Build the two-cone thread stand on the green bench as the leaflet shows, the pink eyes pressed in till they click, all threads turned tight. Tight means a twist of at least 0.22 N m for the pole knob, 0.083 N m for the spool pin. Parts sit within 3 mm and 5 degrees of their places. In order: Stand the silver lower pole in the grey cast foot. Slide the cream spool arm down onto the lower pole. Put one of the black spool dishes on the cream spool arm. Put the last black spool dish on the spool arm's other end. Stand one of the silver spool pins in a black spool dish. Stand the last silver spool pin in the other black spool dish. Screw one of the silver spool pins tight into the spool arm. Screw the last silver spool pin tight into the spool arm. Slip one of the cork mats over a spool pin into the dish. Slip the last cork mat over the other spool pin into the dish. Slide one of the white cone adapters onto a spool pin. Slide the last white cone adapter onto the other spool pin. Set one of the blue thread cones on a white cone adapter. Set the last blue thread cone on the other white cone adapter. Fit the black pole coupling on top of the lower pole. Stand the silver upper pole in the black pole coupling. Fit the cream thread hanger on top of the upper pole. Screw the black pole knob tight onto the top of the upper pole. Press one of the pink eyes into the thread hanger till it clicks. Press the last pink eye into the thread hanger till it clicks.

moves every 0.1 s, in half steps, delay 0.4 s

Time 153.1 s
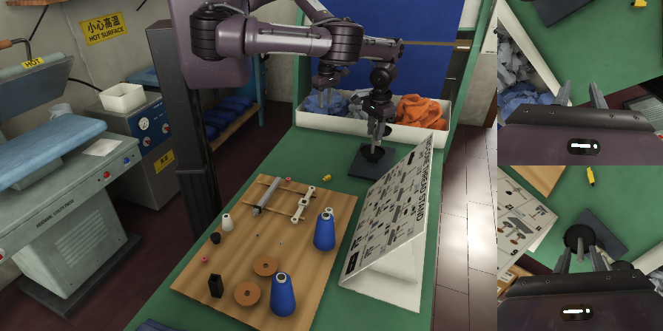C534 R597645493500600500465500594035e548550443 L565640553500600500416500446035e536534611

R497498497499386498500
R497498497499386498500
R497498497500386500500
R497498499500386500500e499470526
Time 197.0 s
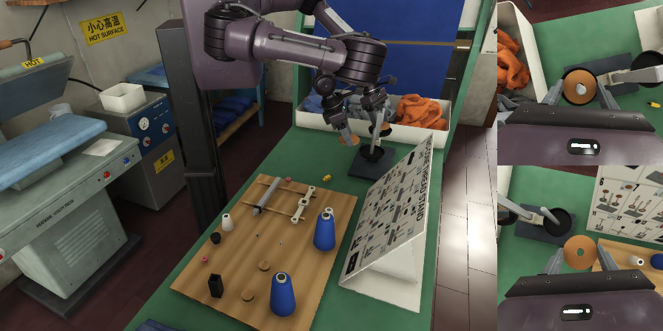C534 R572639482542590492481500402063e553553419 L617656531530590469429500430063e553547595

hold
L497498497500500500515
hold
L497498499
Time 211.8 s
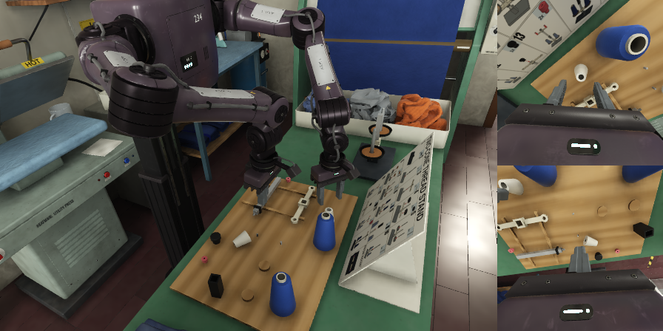C534 R497644416491599507446501416000e455544363 L548664436500600500406500465052e537552497

R467530503524564506500
R470528505524564502500
R473526501523562500500
R475526501523560498500
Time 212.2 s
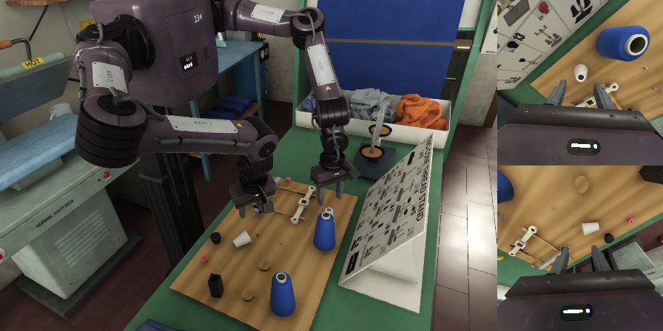C534 R487652415488594531408501462051e441551358 L548664436500600500406500465052e537552497

R477526500521558494500
R478524499518558491500
R478524497517556489500
R478524497517556489500
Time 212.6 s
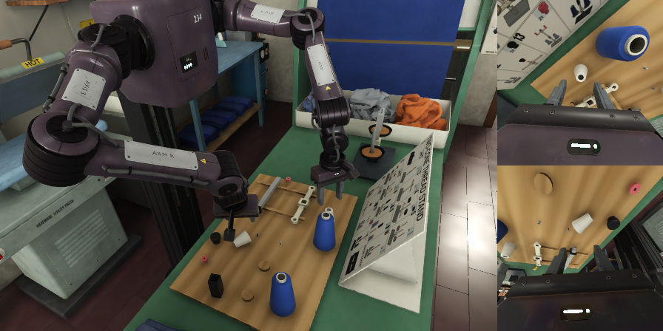C534 R482658416502588547400501504052e421556355 L548664436500600500406500465052e537552497

R480524497517554487500
R481522494513552484500
R485518493510544486500
R488514496509534488500
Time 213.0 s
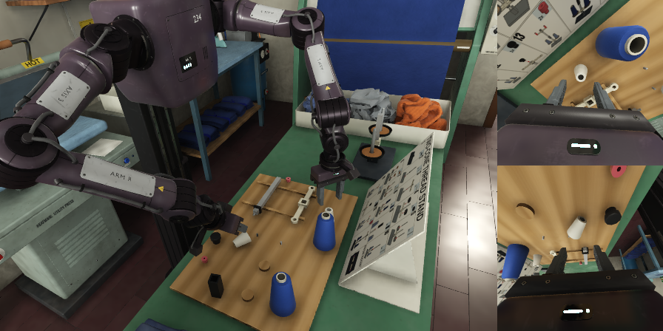C534 R476665415532578553414500551052e404557356 L548664436500600500406500465052e537552497

R492508501506522493500
R494504502503512497500
hold
R499500503499502498500
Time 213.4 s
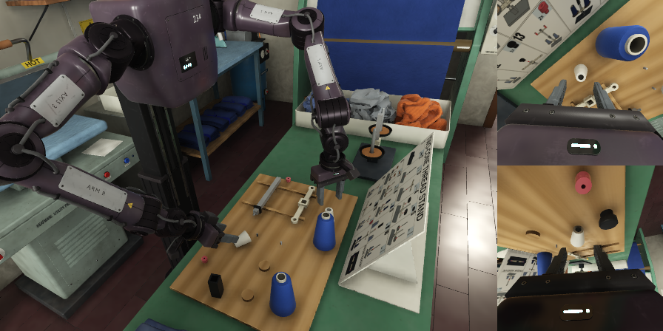C534 R472669413556569545437500578052e397559359 L548664436500600500406500465052e537552497

hold
hold
hold
hold
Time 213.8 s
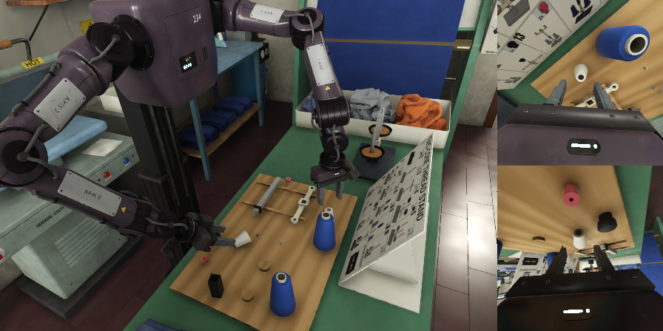C534 R471671412565565539449499586052e396561360 L548664436500600500406500465052e537552497

R501498504e509498497
hold
R501498504
hold
hold
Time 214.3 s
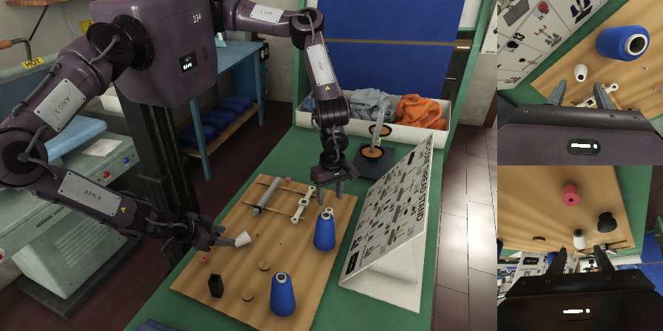C534 R471671412566565539450500586052e396561360 L548664436500600500406500465052e537552497

hold
R512516510500498500500
R527532520498498501500
R529534521
R525530516
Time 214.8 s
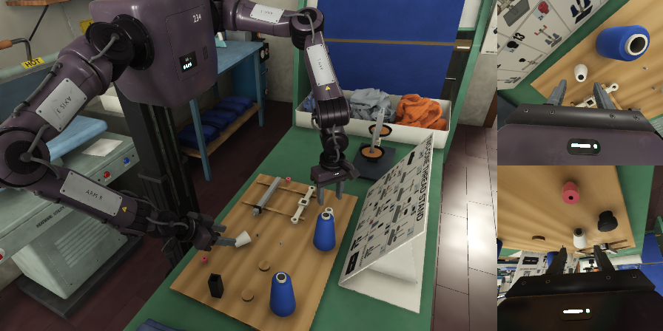C534 R471671412566565539450500586052e397561359 L548664436500600500406500465052e537552496

R523528515
R521524516
R516518513
R510512509500500500460
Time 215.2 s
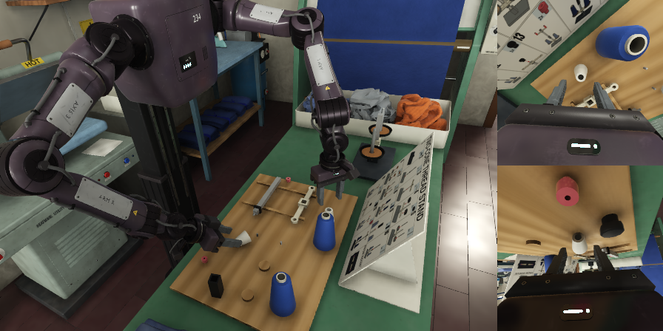C534 R476676415565565539449500586052e402567360 L548664436500600500406500465052e537552497

R504506505500500500460
R501500502500500500460
R499498503500500500460
R499498503500500500464
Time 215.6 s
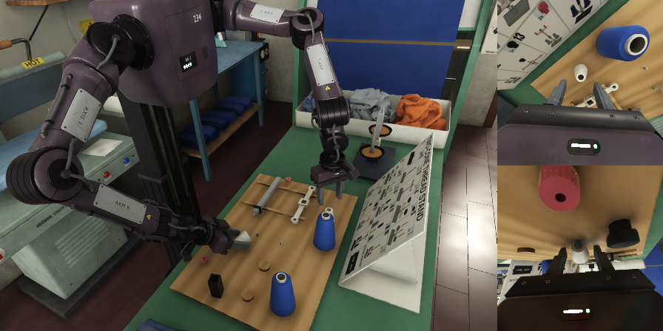C534 R480682418565565539449500586052e406573362 L548664436500600500406500465052e537552496

hold
hold
R499490503
R499482503499500503500
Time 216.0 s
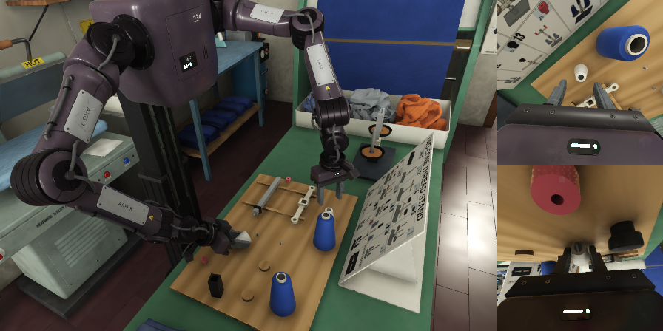C534 R481683418565565539449500586035e407574362 L548664436500600500406500465052e537552496

R499472503498510511500
R497466503497522522500
R495476504497534533500
R493490505496540542500
R491496505496542546500
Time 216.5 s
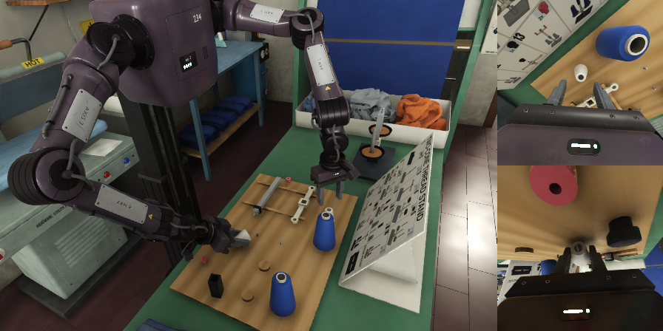C534 R481681418565566539449499586035e406572362 L548664436500600500406500465052e537552496

R489496506496542546500e539508496
R489496506497542544500
R490496508497542544500
R488494509496542546500
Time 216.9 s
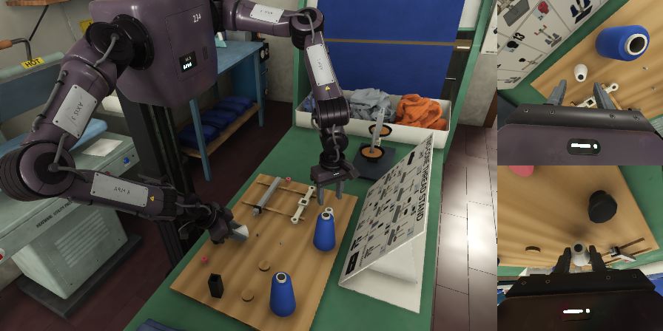C534 R480676419554581523471492595035e405569360 L548664436500600500406500465052e537552496

R486494509498544546500
R487496511504544545500
R486498514512544545500e567528526
R487502517521544541500
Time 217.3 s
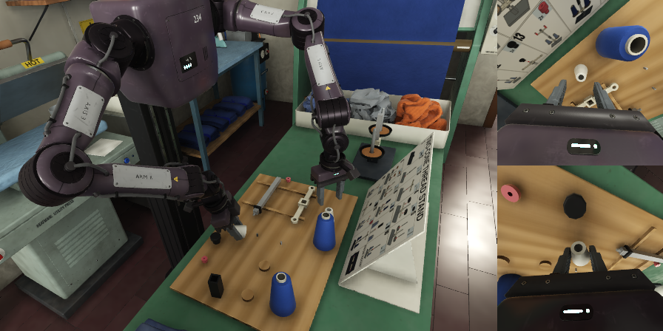C534 R478676420530595508506490599035e414572361 L548664436500600500406500465052e537552497

R489506521528544536500
R489508523534544534500
R493506522535544532500
R495504521532542529500
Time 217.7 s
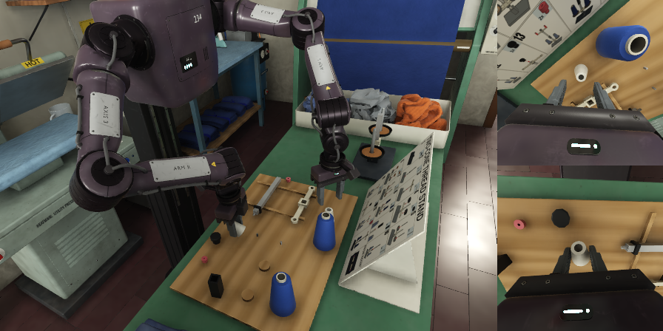C534 R475675422499600507540494591035e428580365 L548664436500600500406500465052e537552497

R495504521532542529500
R497502522534542530500
R497502522534542528500
R498502518526536525500
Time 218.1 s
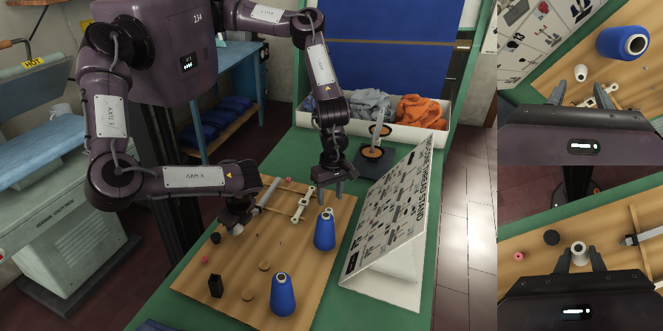C534 R474676426480592533570490571035e430583368 L548664436500600500406500465052e537552497

R498502513520528518500
R499500509513518512500
R500500506508510505500
hold
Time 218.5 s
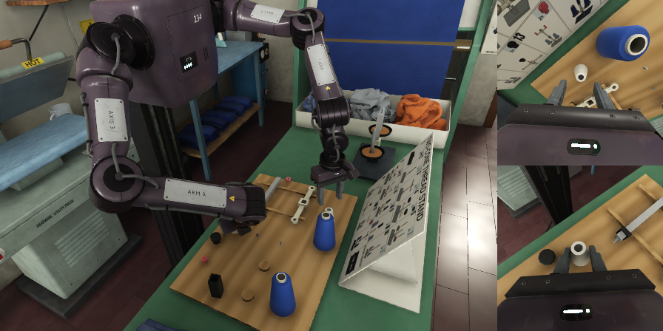C534 R473677429476577559588493546035e429586371 L548664436500600500406500465052e537552497

hold
hold
R498508501497500503500
R500516500
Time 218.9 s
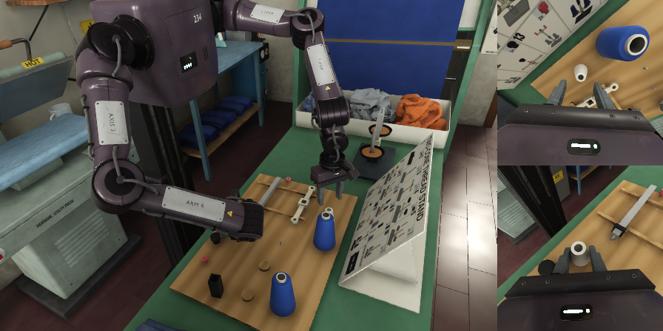C534 R473678432479565573596499528035e428589372 L548664436500600500406500465052e537552497

R501516502499500503500
R499510503499500503517
R498504501
hold
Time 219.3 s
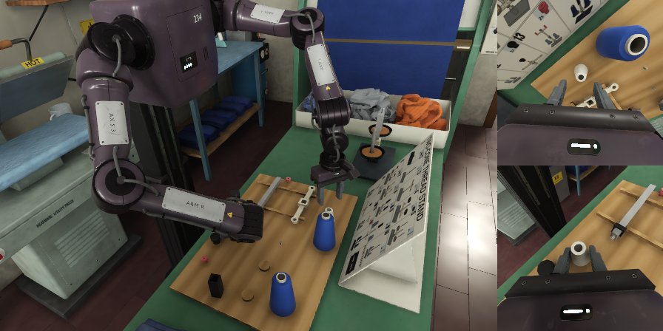C534 R473678432479565574596500527035e429589373 L548664436500600500406500465052e537552497

hold
hold
hold
hold
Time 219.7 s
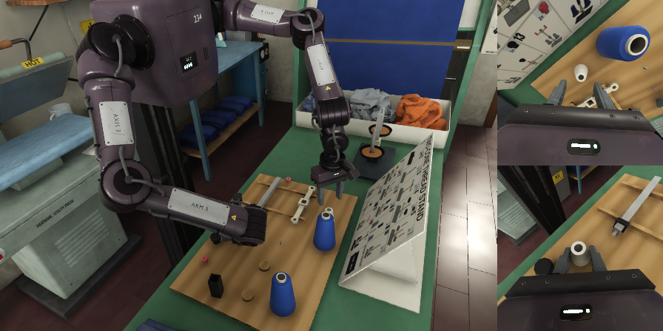C534 R473681431478565573596502527035e431590374 L548664436500600500406500465052e537552497

R501494497
R502488493
R503484490
R502482489
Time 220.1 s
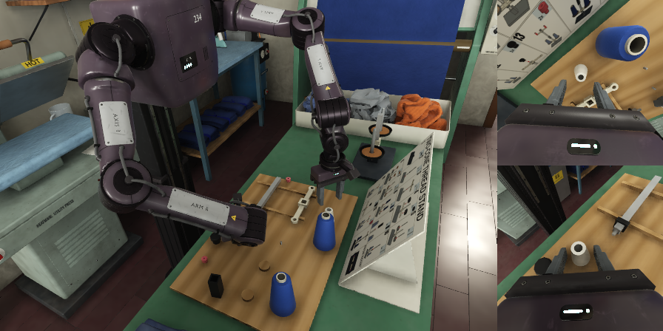C534 R473681431478565573596502527052e431590374 L548664436500600500406500465052e537552497

R506472481e508480486
R507464474e510470479
R508460469e511466477
R508460469e511466477
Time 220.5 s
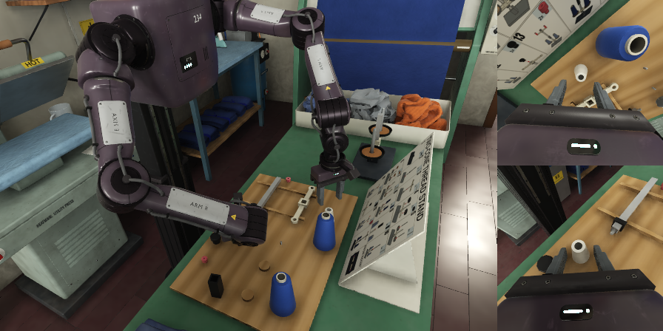C534 R474679429478565573596502527052e431589373 L548664436500600500406500465052e537552497

R508464476e512470481
R504472482e510478488
R502482489
R501490496
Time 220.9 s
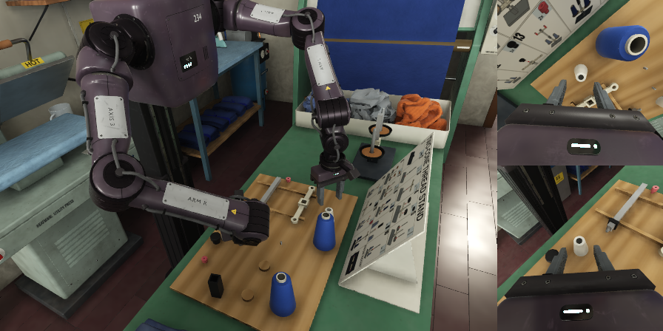C534 R476672424478565573596502527052e431583369 L548664436500600500406500465052e537552496

hold
hold
hold
R495498510493474486500e520488497
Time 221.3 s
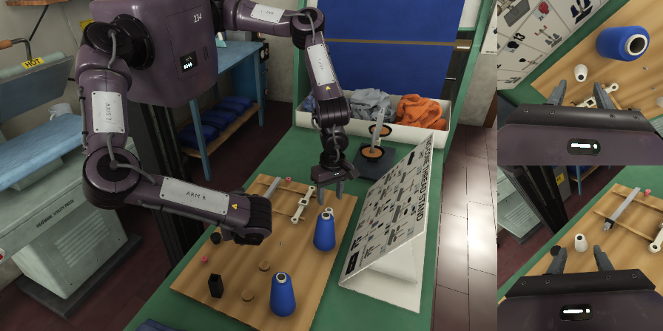C534 R477666419478565573596502527052e432578365 L548664436500600500406500465052e537551497

R489498517485450471500e531476493
R490496519481442466500e530476495
R489498517481442466500
R491498516483442466500
R492498514484444468500
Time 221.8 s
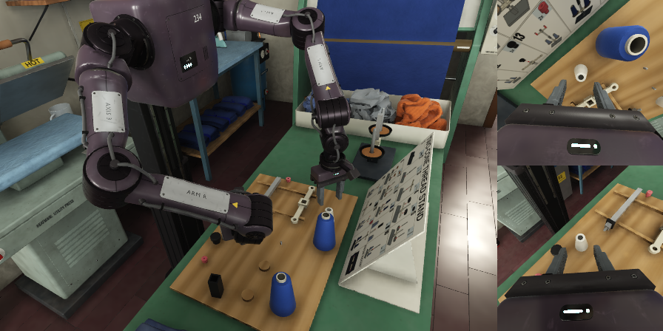C534 R477666419475567570594499534052e433577365 L548664436500600500406500465052e537552497

R493496515482444468500
R495496517482442468500
R497496516482442468500
R497496516481444466500
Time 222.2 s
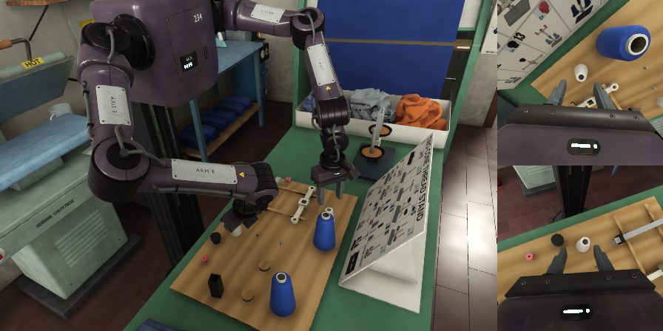C534 R475666422469583547568485572052e437573364 L548664436500600500406500465052e537552497

R498496518483444466500e520492503
R498494518484444468500
R499494515486452473500
R500496513488464479500
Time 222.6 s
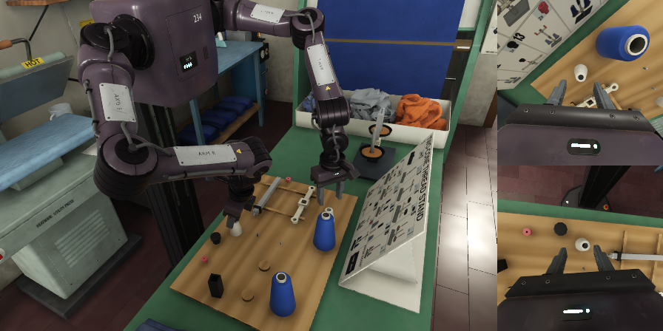C534 R474665425476594523526484595052e441572364 L548664436500600500406500465052e537552496

R499496509493476486500
R498496505495488493500
R499500503
hold
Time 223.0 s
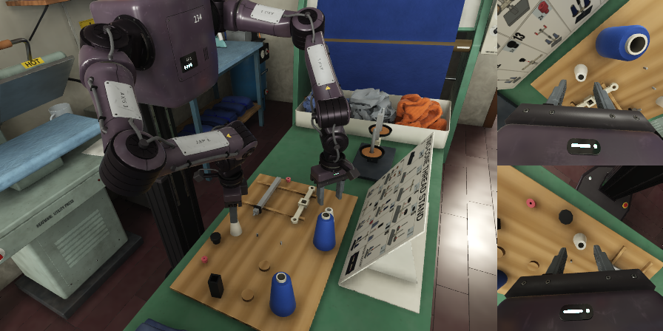C534 R474665428494600504483495598052e444571365 L548664436500600500406500465052e537552497

R499498503500500500500
hold
R498504501 L499502503
R498528501 L497526499
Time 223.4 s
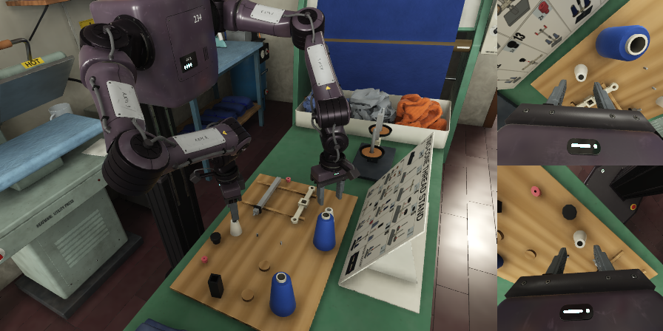C534 R474664429500600500471500596052e445571366 L548664436500600500406500465052e537552497

R498554501 L497552497
R500560500 L497558497
R500550500 L497550499
R499534503 L499534503
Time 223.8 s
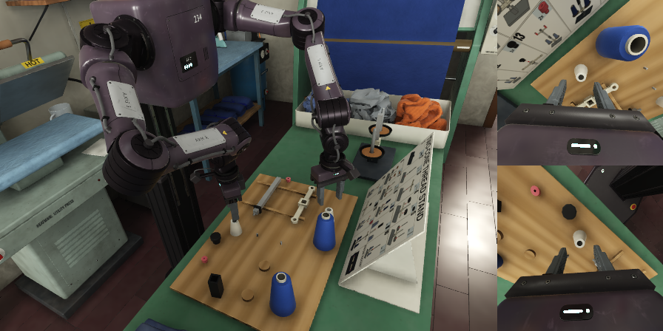C534 R474664429500600500471500596052e445571366 L548664436500600500406500465052e537552496

R498518505 L499518504
R499508503 L499506504
L499500503
hold
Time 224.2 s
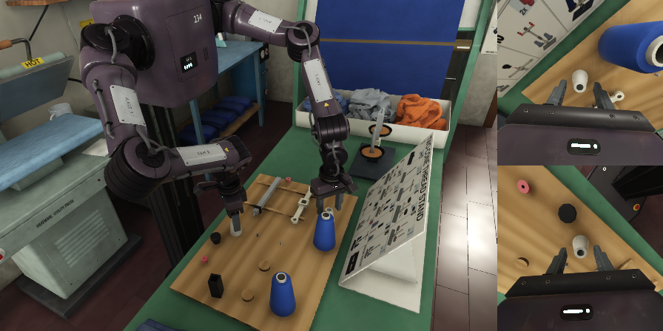C534 R474676429500600500471500596052e444576368 L547676435500600500406500465052e533560492

R499498503500500500460 L498498501500500500460
R499498503500500500460 L499498503500500500460
R499498503500500500460 L497498503500500500460
hold
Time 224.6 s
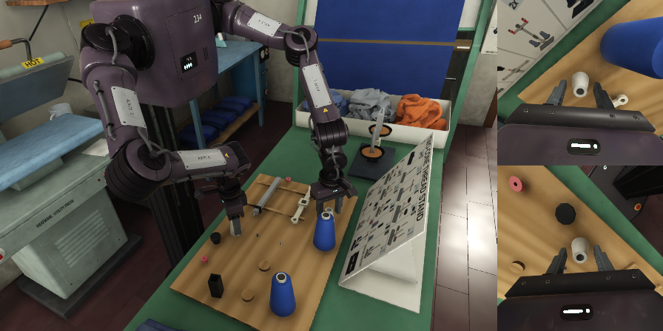C534 R474679429500600500471500596052e443577368 L548679435500600500406500465052e532562492

R499498503500500500460 L499498503500500500460
R499498503500500500470 L499498503500500500469
hold
hold
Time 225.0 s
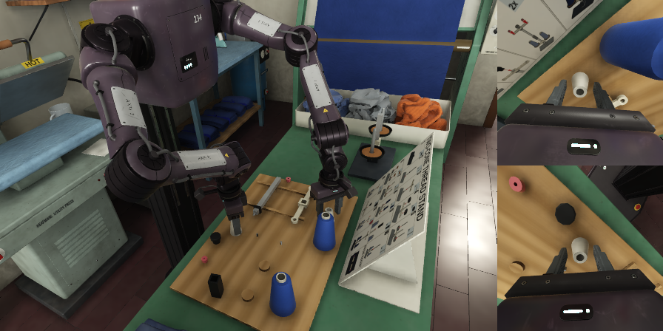C534 R474679429500600500471500596044e443577368 L547679435500600500406500465045e532562491

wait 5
L499498504
L500498506
hold
hold
hold
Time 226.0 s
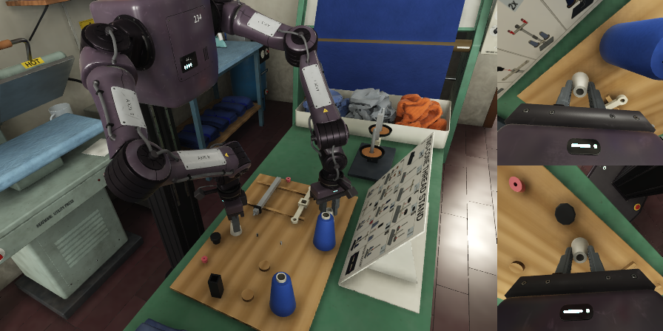C534 R474679429500600500471500596029e443577368 L547679435500600500406500465030e532562491

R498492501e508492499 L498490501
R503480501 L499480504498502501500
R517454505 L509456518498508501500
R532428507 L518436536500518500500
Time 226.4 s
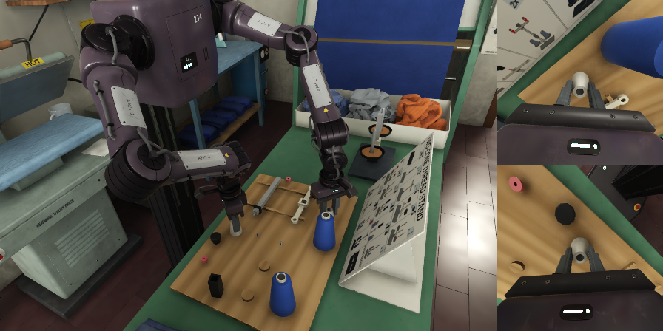C534 R474679429500600500471500596029e443577368 L548679435500600500406500465030e532562492

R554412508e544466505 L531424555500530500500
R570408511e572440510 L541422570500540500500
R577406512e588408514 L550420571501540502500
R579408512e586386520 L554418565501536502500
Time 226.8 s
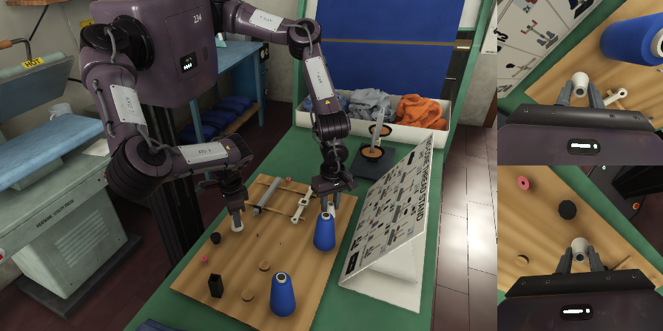C534 R476672429500600501471500596030e445575368 L549672437500600499405500469030e535558495

R577408508e574380526 L556412554500526500500e513450553
R575406507e551394528 L558408543502518499500e506456545
R576406509 L563408532502512499500
R576408509e533400539 L565408521500508500500
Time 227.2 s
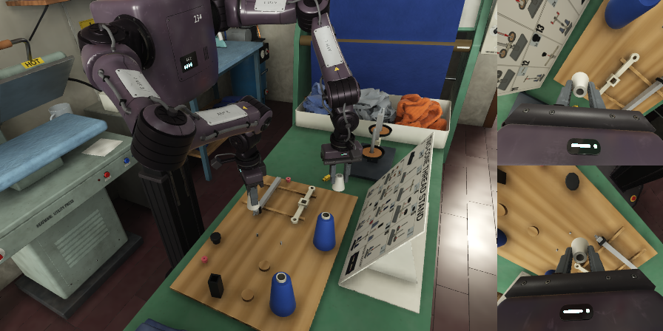C534 R492652431500600500471500596029e458562369 L559655451500600499400500497030e542542508

R577410506e531384550 L566408518
R582410504e522412549 L564408519502502499500e496476495
R589424497500498500500e523452545 L553422517502502499500
R599444485500496500500e528478547 L541440513
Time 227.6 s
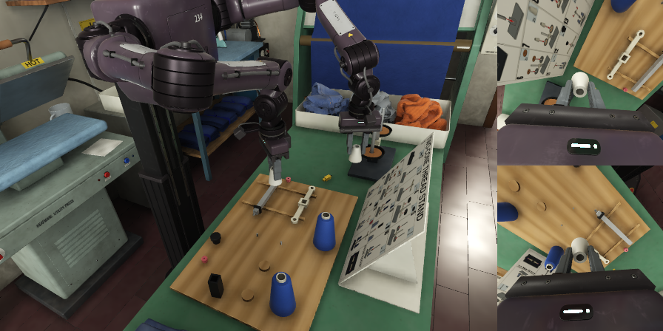C534 R507634433500600500471500596029e470540374 L571638459500600499400500510030e544530519

R604478470499496498500e534498552 L526462507500502500500
R602506458499496498500e538512556 L511478502
R585518458499496498500 L503490501
R564520466499496498500
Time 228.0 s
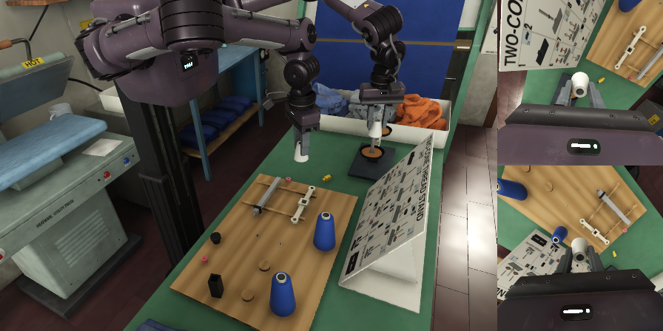C534 R529614433500600500470500595029e476520385 L586618463500600500401500512030e543523521

R537518478499496498500
R517510487
hold
R497500497
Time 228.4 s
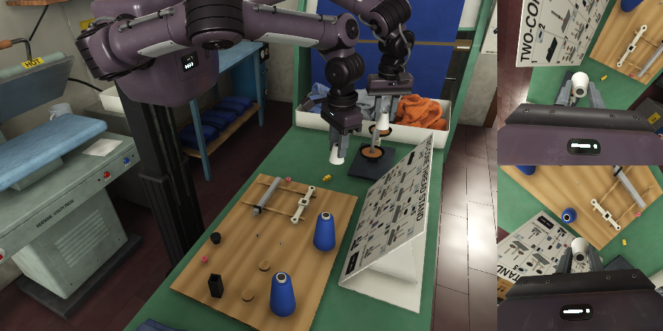C534 R548615426499600500468500595029e483521396 L590613464500600499401500513030e542521519

hold
hold
hold
hold
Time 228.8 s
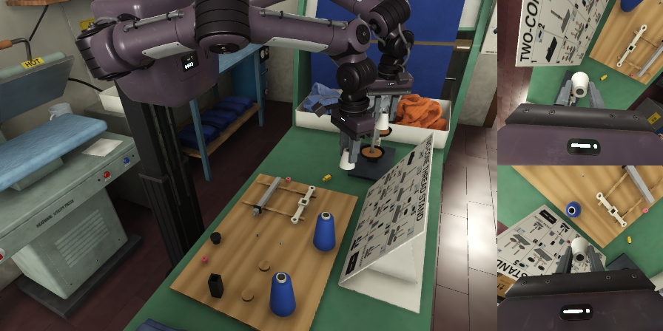C534 R554617423500600500466500594029e486524400 L590613464500600499401500513030e542521520

R493498498 L493498498
R490498495 L492498496
hold
hold
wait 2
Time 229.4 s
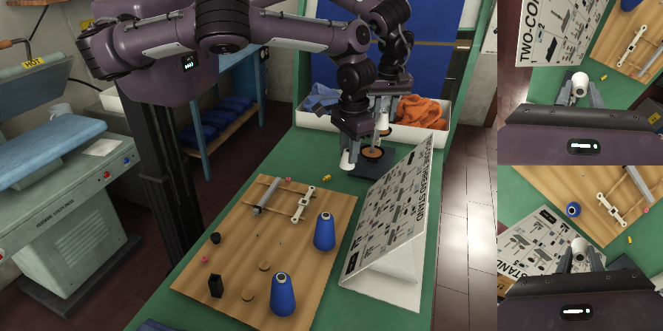C534 R554617423500600500466500594029e486524400 L590614464500600499401500513030e542521520

B502502504
B506506515
B512513530
B517520546
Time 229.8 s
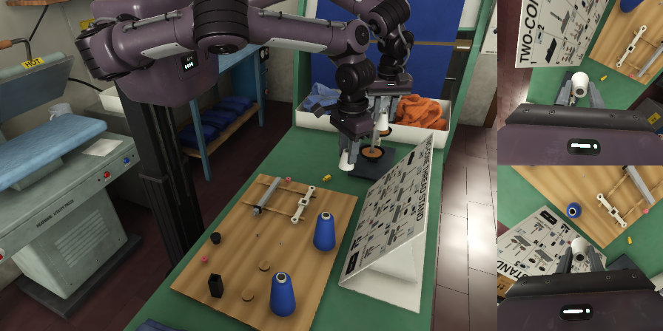C534 R554617422500600500466500594029e485524399 L589613463500600499401500513030e542521519

B522525557
B525529565
B526531569
B525531568
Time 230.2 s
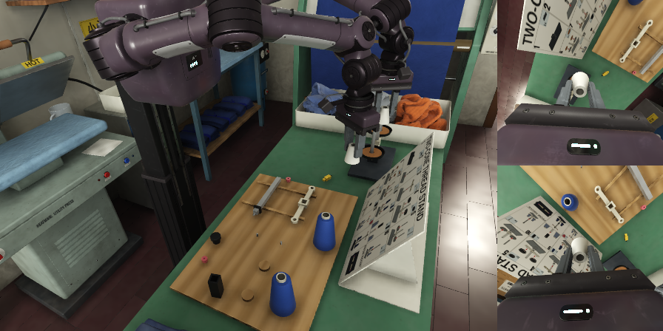C534 R561617431501600501460500592029e493524403 L594613474500600500400500507030e544521525

B523528562
B520523554
L491494493502500499500 B515517542
B509511527
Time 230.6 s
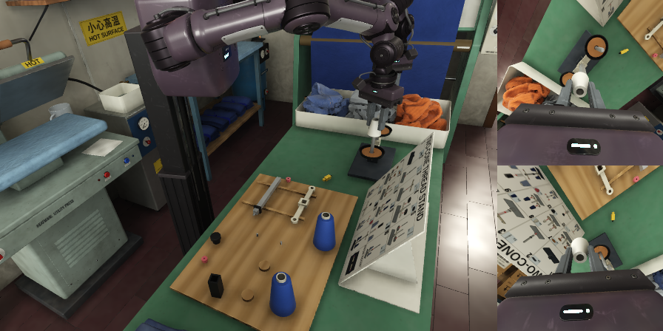C534 R587618467500600500443500582029e522524424 L610614516499600499401499487030e549521554

B504505511
hold
hold
L496500499
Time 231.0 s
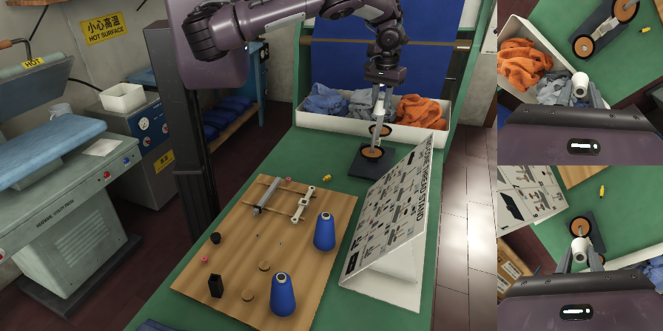C534 R598617497500600499431500572029e544524445 L614614549500600499404499472030e549521579

hold
hold
hold
hold
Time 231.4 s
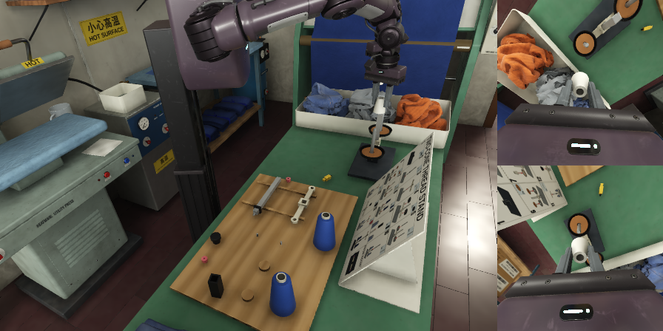C534 R598617497500600500431500572029e546524447 L614613549500600500404500471030e549521581

hold
hold
R499516496
R502534499
